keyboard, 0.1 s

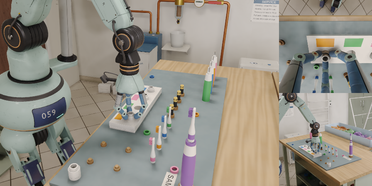R -31 437 750, 0 100 0, 77 0 64, 24, tips 0 -20 146, 17 10 146, -18 10 146. Base. Camera 486, 0 43 90, 100 0 0

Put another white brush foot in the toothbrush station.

> x15 thumb 0 -2 1 index 3 2 1 middle -3 2 1
